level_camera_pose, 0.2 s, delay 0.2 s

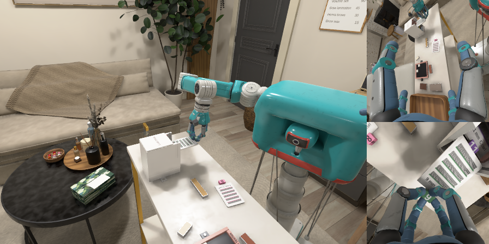R 61 481 746, -13 99 -6, -47 0 88, 17, tips 0 -14 122, 11 0 122, 0 16 123, -12 0 122. L 434 250 380, -67 61 42, 56 5 83, 126, tips 0 73 123, 73 0 123, 0 -73 123, -73 0 123. Base. Camera 599, 1 48 88, 100 -1 0
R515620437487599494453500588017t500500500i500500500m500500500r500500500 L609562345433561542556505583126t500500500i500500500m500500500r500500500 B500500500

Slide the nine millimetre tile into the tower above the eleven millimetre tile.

R507620432487599493453500588002t500526481i465500469m500463470r535500470
